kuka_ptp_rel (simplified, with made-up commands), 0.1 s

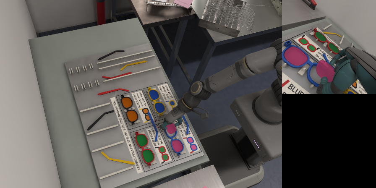R joints 14 24 -5 121 91 19 -100, 496 -72 48, 2 14 -99, 100 0 2, 21, tips 14 15 90, 14 62 91, 5 37 58. Torso joints 569. Base. Camera 864 303 1088, -25 -46 -85, -93 35 9

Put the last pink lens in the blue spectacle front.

GRIP(19.0)
